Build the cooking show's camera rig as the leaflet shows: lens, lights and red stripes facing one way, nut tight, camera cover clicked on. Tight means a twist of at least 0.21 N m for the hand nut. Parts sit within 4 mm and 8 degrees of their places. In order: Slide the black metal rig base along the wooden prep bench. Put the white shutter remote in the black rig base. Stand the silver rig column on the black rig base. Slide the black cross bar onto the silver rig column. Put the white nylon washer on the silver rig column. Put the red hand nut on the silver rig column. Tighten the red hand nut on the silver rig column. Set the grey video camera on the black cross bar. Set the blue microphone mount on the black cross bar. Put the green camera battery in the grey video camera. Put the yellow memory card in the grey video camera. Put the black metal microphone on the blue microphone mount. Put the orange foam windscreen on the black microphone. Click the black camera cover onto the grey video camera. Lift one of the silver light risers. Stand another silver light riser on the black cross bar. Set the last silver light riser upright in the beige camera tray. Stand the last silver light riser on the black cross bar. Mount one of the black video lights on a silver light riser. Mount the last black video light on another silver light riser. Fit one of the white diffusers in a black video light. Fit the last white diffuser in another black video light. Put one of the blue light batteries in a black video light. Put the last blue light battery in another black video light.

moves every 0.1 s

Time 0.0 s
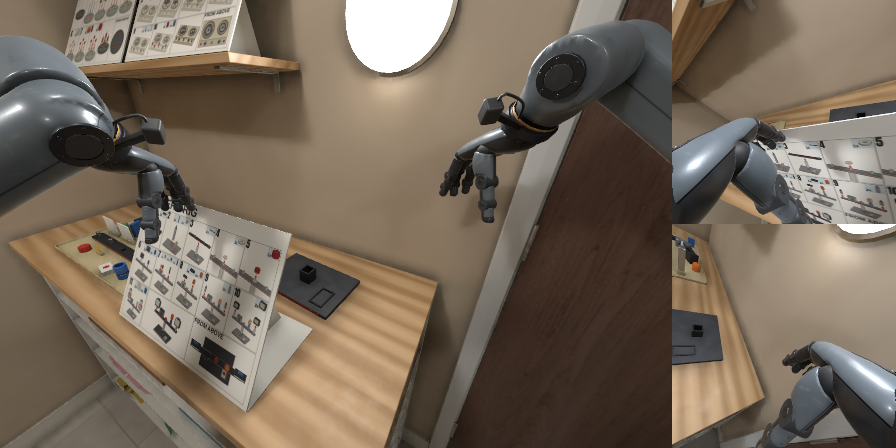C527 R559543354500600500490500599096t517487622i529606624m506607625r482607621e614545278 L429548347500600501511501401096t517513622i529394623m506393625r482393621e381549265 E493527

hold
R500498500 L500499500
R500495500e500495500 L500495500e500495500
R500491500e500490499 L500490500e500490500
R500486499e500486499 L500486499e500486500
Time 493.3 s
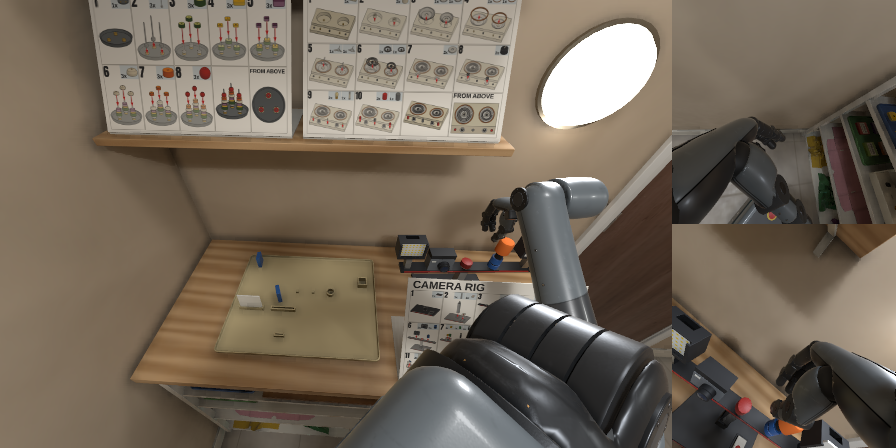C542 R601617368502600503500497600019t517529624i525565624m506564624r487540566e587611266 L409733217542560568581441503096t517513622i529394623m506393625r482393621e466622169 E460542

R448506500
R447505501499500501500
R447505502499501501500
R448505502
R448505503499500501500
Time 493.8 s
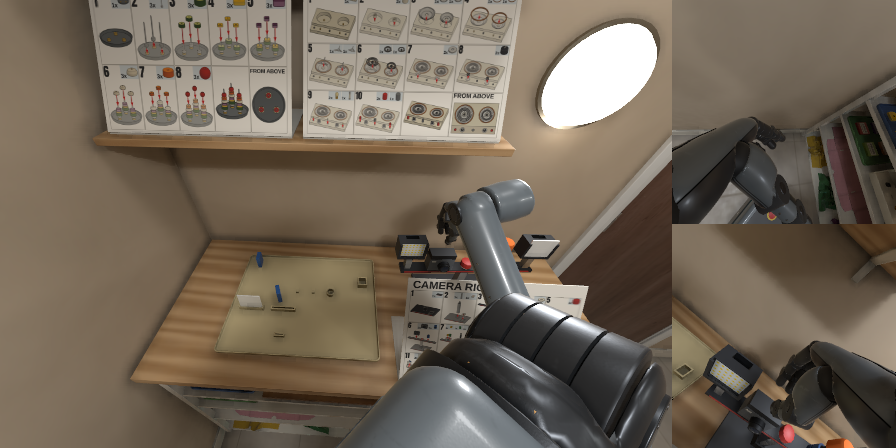C542 R572619369501600502501498600019t517529624i525565624m506564624r487540566e580617267 L409733217542560568581441503096t517513622i529394623m506393625r482393621e466622169 E460542

R448505503
R448505503499500501500
R448505504500501501500
R448506504500501501500
R447507503
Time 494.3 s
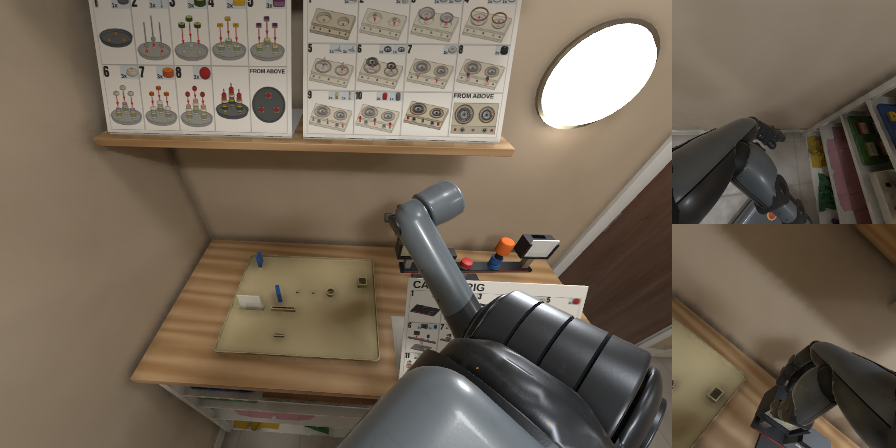C542 R543623372500600501502499600019t517529624i525565624m506564624r487540566e572621274 L409733217542560568581441503096t517513622i529394623m506393625r482393621e466622169 E460542

R448510501499500501500
R450515498
R452519495499500501500
R452519493
R452520492500501501500
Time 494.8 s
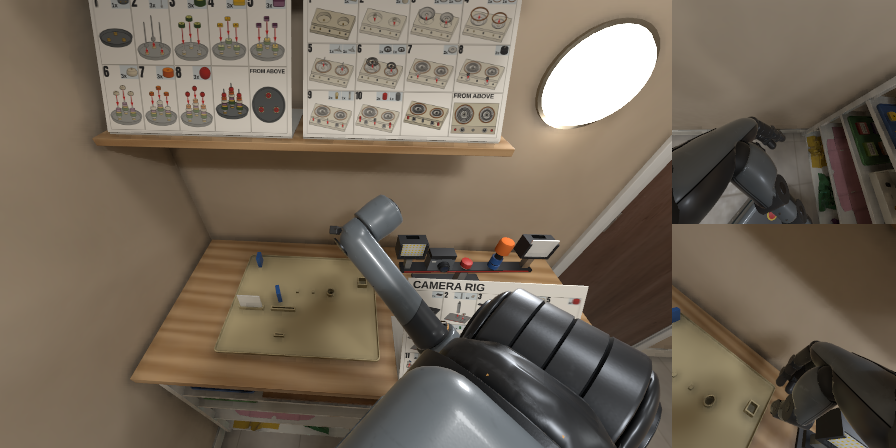C542 R515632370499600500503500600020t517529624i525565624m506564624r487540566e562624279 L409733217542560568581441503096t517513622i529394623m506393625r482393621e466622169 E460542

R452520492e482505503
R452520492499500501500e481504505
R452521492499500501500
R452521493
R452520493
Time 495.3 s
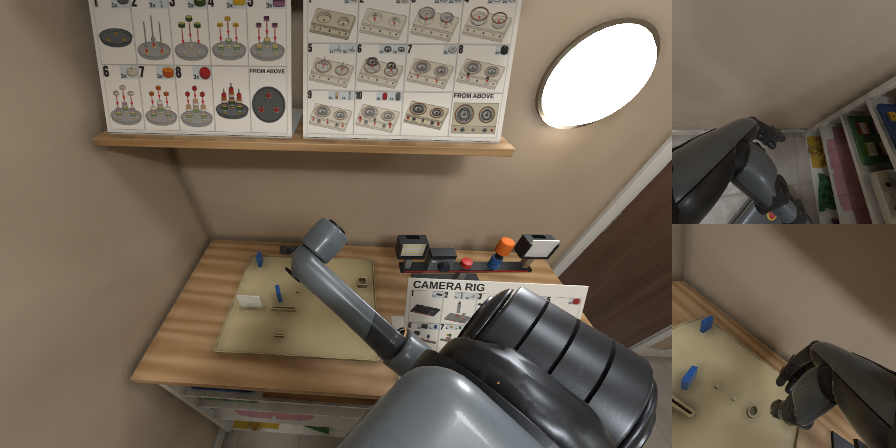C542 R492642366499600499504501600020t517529624i525565624m506564624r487540566e550626281 L409733217542560568581441503096t517513622i529394623m506393625r482393621e466622169 E460542

R451520493499501501500e480499512
R452520494e483497518
R453520495e480497517
R452520495499500501500e479495519
R451520495e476493519
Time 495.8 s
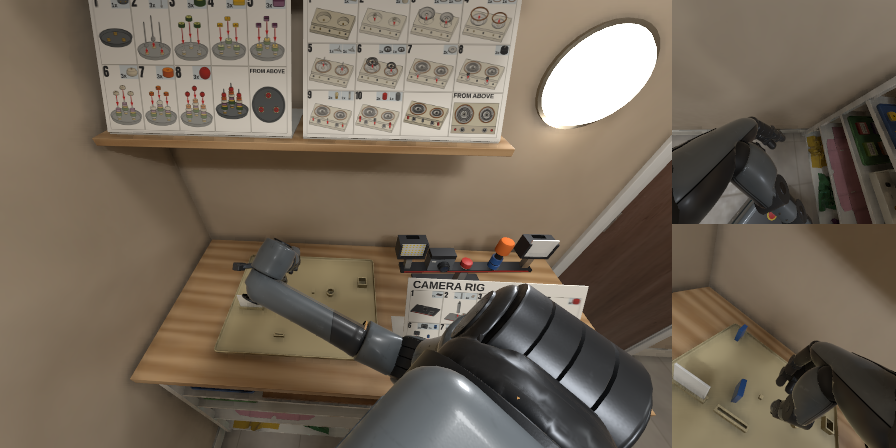C542 R462654363498600498505502600020t517529624i525565624m506564624r487540566e538625290 L409733217542560568581441503096t517513622i529394623m506393625r482393621e466623169 E460542

R452520496e475491521
R452520496e472490519
R455519497499501501500e472488519
R460517496e474486518
R467514498e479485518
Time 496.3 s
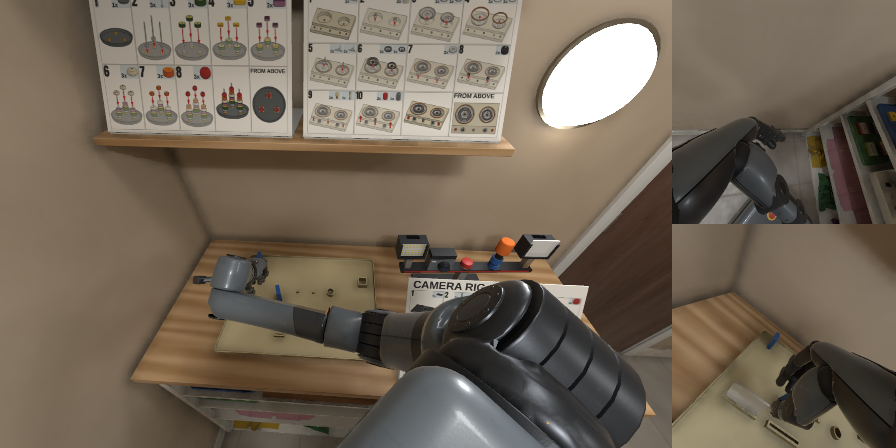C542 R438665361498600497506503600020t517529624i525565624m506564624r487540566e523619301 L409733217542560568581441503096t517513622i529394623m506393625r482393621e466623169 E460542

R476510498e486488515
R486506499e492492510
R493502499e496496505
R497501500500500501500e499498501
R499501500
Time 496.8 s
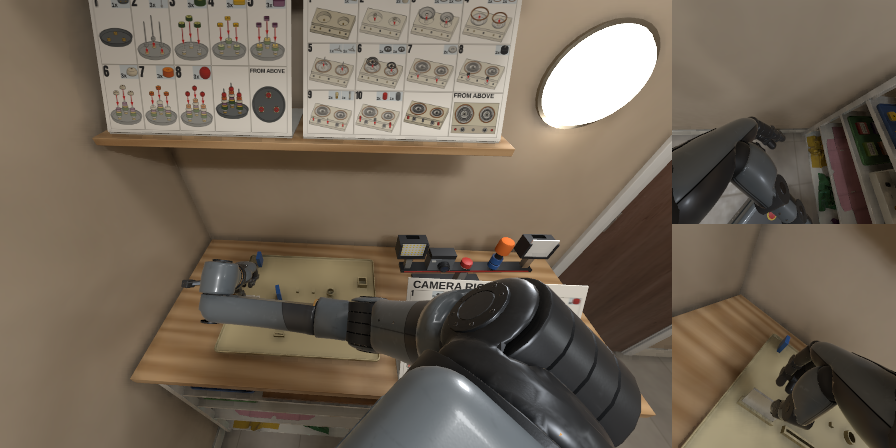C542 R432667361497600497506503600020t517529624i525565624m506564624r487540566e517614306 L409733217542560568581441503096t517513622i529394623m506393625r482393621e466622169 E460542

hold
hold
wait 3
R500504500
R500510500499500499500
R500516500499501499500
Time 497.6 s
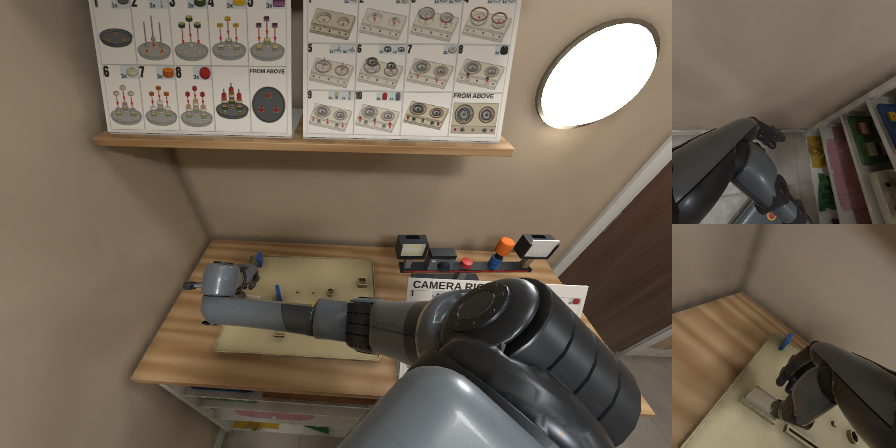C542 R432670361498600497506504600020t517529624i525565624m506564624r487540566e516614305 L409733217542560568581441503096t517513622i529394623m506393625r482393621e466622169 E460542

R500519500500501499500e496497502
R500517500e498496505
R501511501e499497505
R500506500
hold
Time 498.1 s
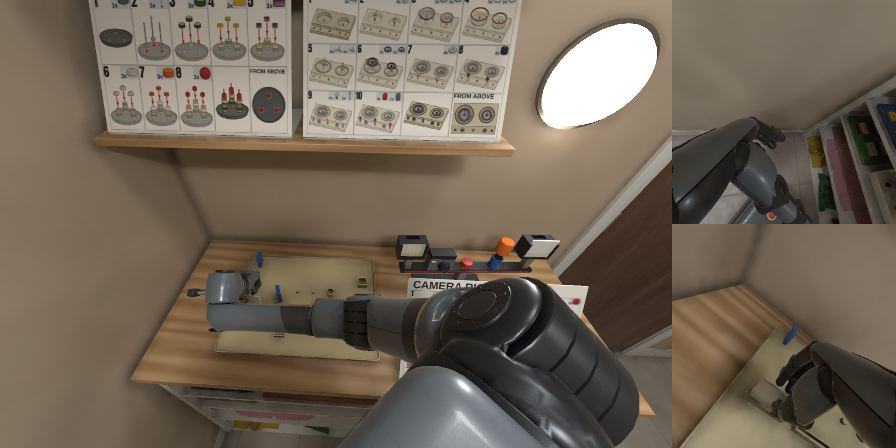C542 R432677361499600497507503600020t517529624i525565624m506564624r487540566e515613306 L409733217542560568581441503096t517513622i529394623m506393625r482393621e466623169 E460542

R500500500
Rt500504500i500498500m500497500
Rt500506500i500496500m500495500
Rt500506500
Rt500505500i500496500m500495500
Rt500505500i500496500m500495500
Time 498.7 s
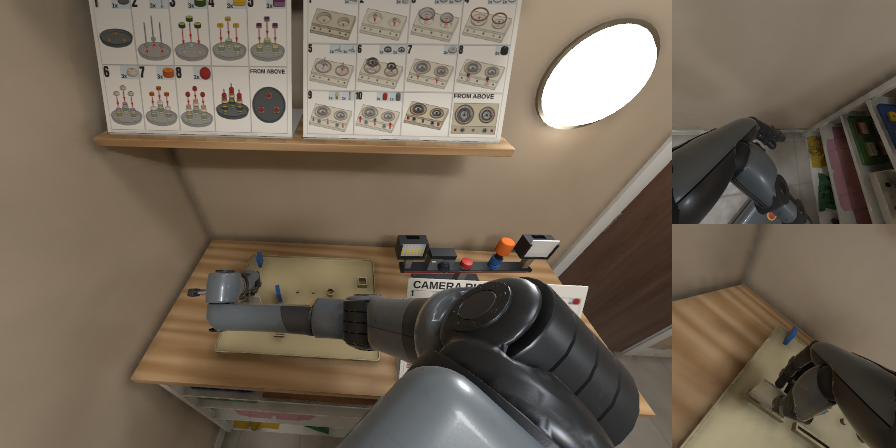C542 R432677361498600497507503600009t517535624i525561624m506559625r487540566e515613306 L409733217542560568581441503096t517513622i529394623m506393625r482393621e466623169 E460542

Rt500505500i500496500m500495500
Rt500505500i500496500m500495500
Rt500502500i500495500m500499500
Rt500500499i500495500
Ri500495500m500500499
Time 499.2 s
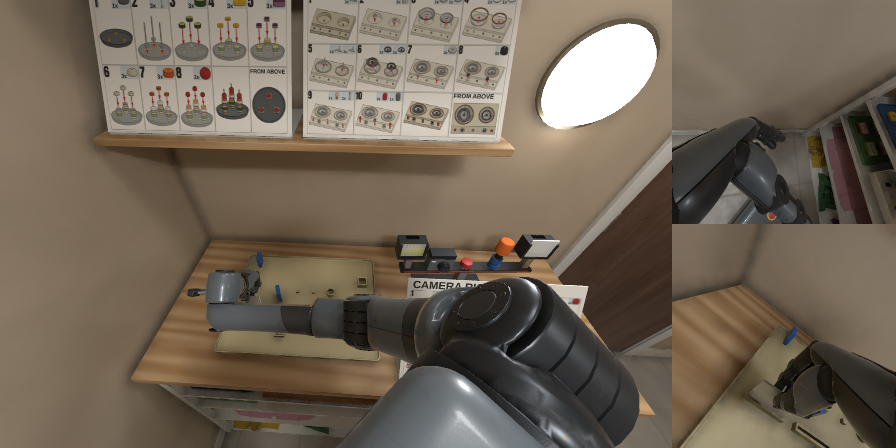C542 R432677361498600497507503600001t517538624i524556625m506556625r487540566e515613306 L409733217542560568581441503096t517513622i529394623m506393625r482393621e466623169 E460542

Rt501513496i500497498m500494497r500500499
Rt503523492i499493496m500490495r500500497
Rt504530488i499490495m500487494
Ri499488495r500500497
R500499500t504526489m500486493r500500497
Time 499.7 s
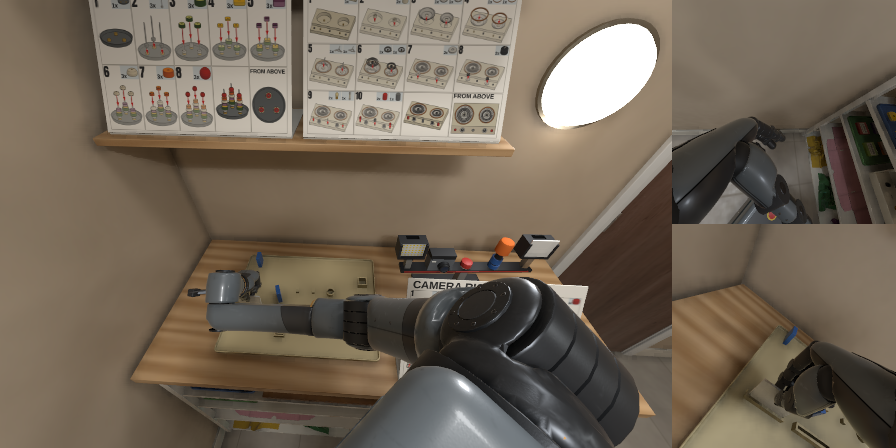C542 R432677361498600497507503600000t516541623i524555625m506555625r487540563e515613306 L409733217542560568581441503096t517513622i529394623m506393625r482393621e466623169 E460542

R500498500t504525489
R500496500r500500497
R500493500
R500491500r500501497
R500491500
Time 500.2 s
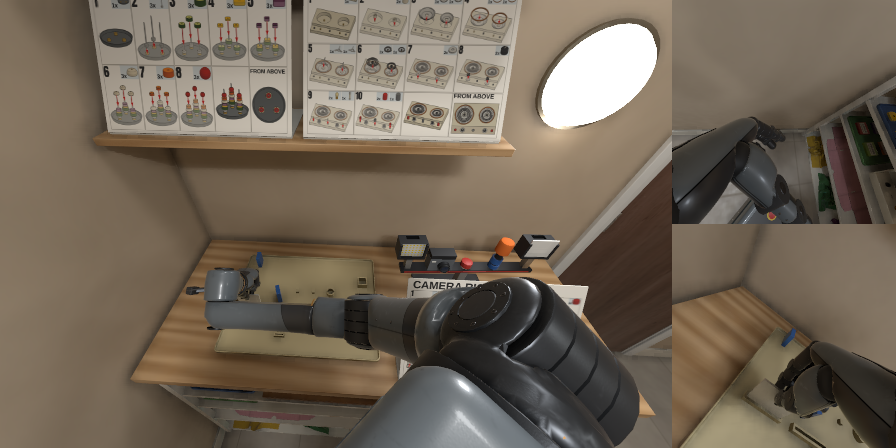C542 R432674361498600497507503600000t516541624i524555625m506555625r487541559e516613307 L409733217542560568581441503096t517513622i529394623m506393625r482393621e466623169 E460542

R501492500
Rr500501498
R500499500
hold
hold
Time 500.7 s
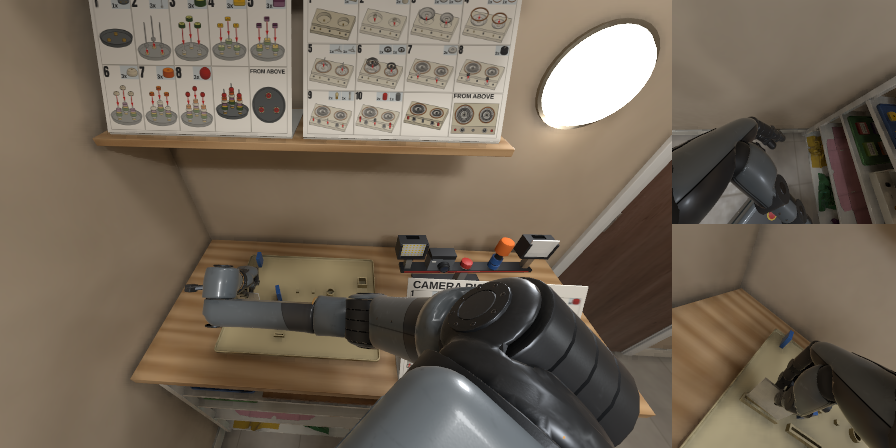C542 R432672361498600497507503600000t516541624i524556625m506555625r487542556e516613307 L409733217542560568581441503096t517513622i529394623m506393625r482393621e466623169 E460542

R501491500
R505483500
R514477501
R524474502500499499500
R536473503501499499500
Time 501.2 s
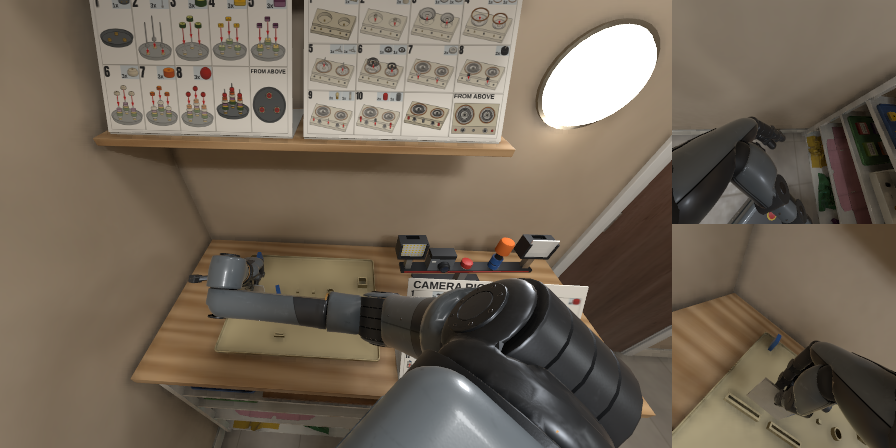C542 R440661362499600497506503600000t516541624i524556625m506555625r487542556e523614308 L409733217542560568581441502096t517513622i529394623m506393625r482393621e466623169 E460542

R544473504501499500500e543504506
R548473504501499499500
R548473505
R547473505500499499500
R548473504501498499500
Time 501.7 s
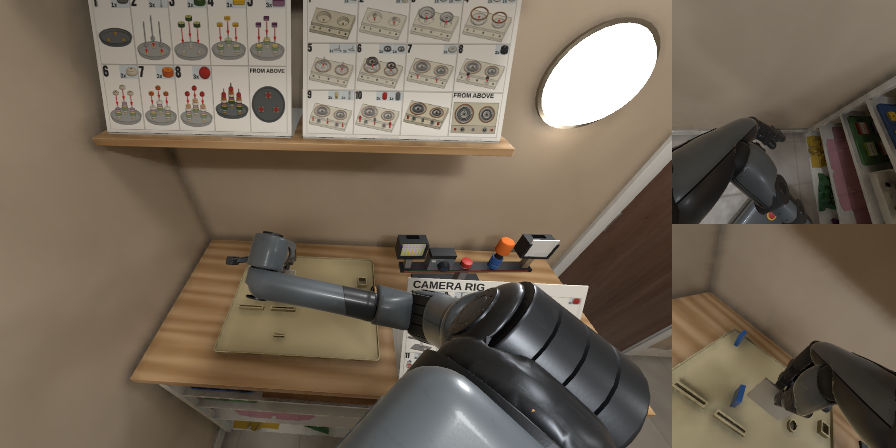C542 R466646364499600499504501600000t516541624i524556625m506555625r487542556e547615309 L409733217542560568581441502096t517513622i529394623m506393625r482393621e466622169 E460542

R548473504e542492497
R548473505501499499500e541489497
R548473506501499499500
R547473506500499499500
R546473506500499499500
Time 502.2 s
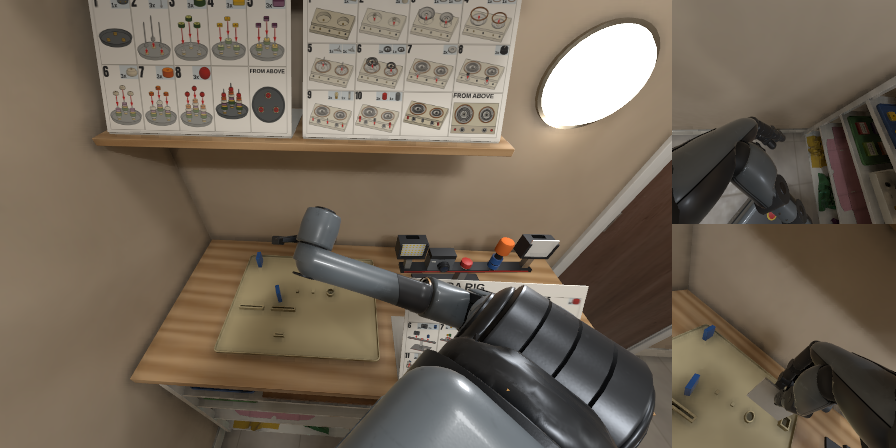C542 R489633366500600501502499600000t516541624i524556625m506555625r487542556e569610305 L409733217542560568581441502096t517513622i529394623m506393625r482393621e466622169 E460542

R546473507501499499500
R547473509501499499500
R547473510501499499500e530485486
R547473510501499499500e527485485
R546474510501499499500t504524489i499486494m500486492r500501500
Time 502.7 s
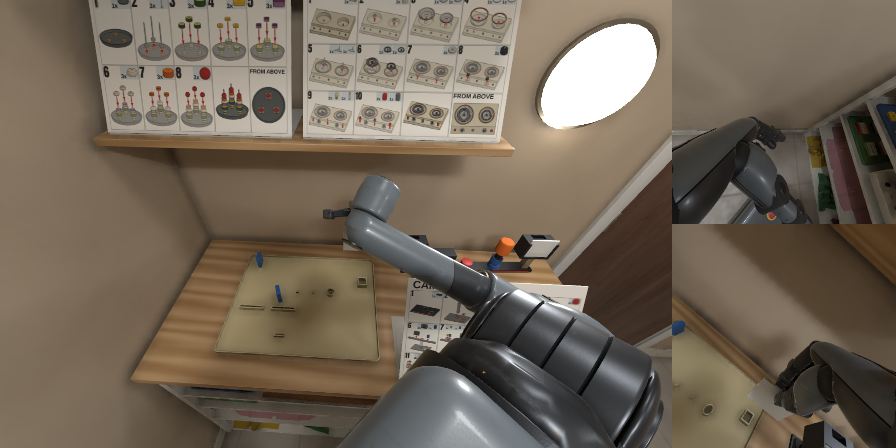C542 R518617371501600503499497600000t517541624i524556625m506554625r487542556e586603297 L409733217542560568581441502096t517513622i529394623m506393625r482393621e465623169 E460542

R547476509501499499500
R548478506501499499500
R550486503501499499500
R550494500502499499500
R544499496502499499500
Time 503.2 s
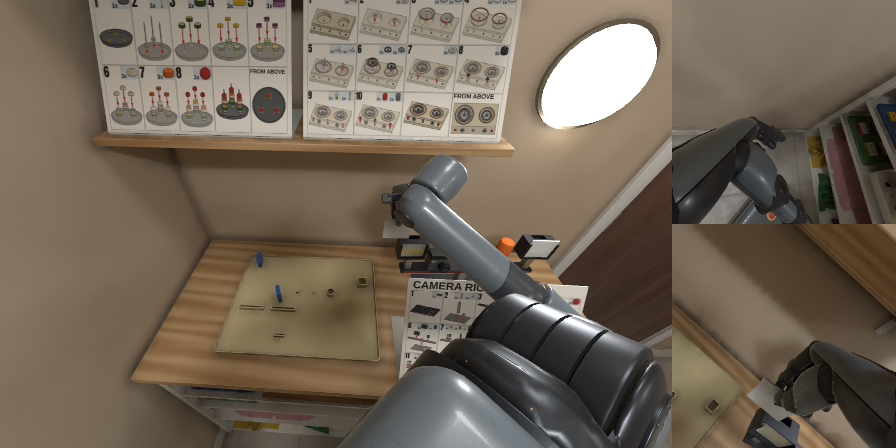C542 R542609373501600505497495600000t517541624i524556625m506554624r486543556e595601283 L409733217542560568581441502096t517513622i529394623m506393625r482393621e466623169 E460542

R535502493501499499500
R523504494
R512504495
R505503497
R502502499
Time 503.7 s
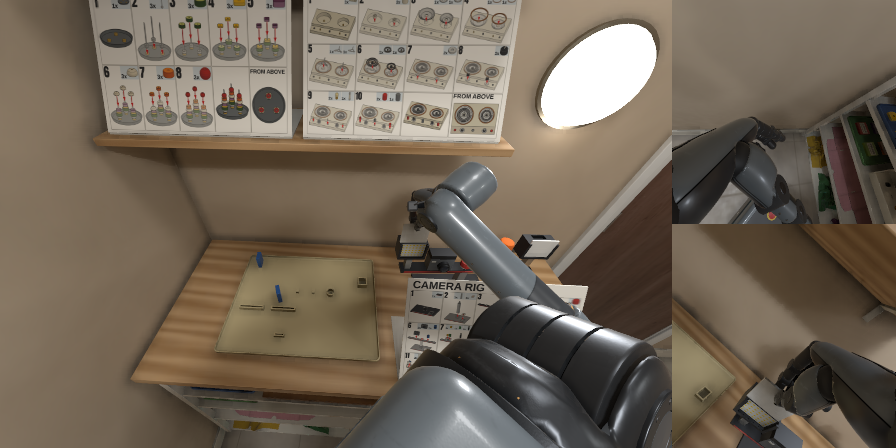C542 R554610370502600506496495600000t517541624i524556625m506554624r486543556e597601272 L409734217542560568581441503096t517513622i529394623m506393625r482393621e466623169 E460542

hold
R501501500
hold
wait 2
R501500500
R504501499500499502500
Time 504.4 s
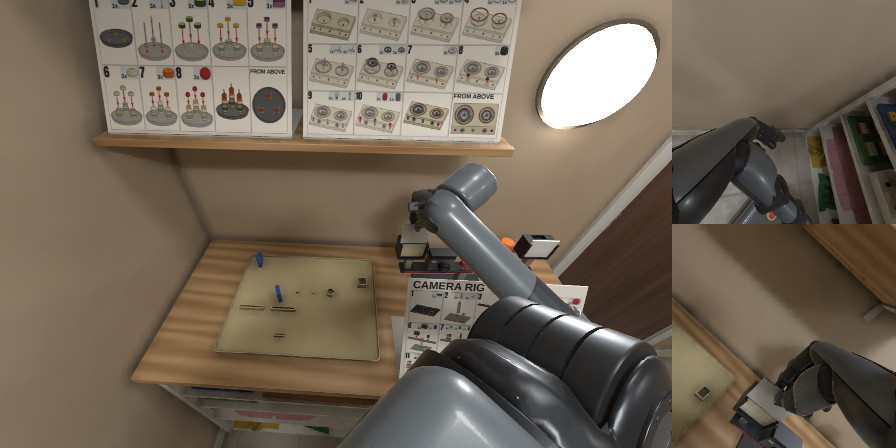C542 R554611370502600505496495600000t517541624i524556625m506554624r486543556e597601272 L409734217542560568581441503096t517513622i529394623m506393625r482393621e466623169 E460542

R506501499500498503500
R505501499
R502502500500499501500
R500502500
R499503500
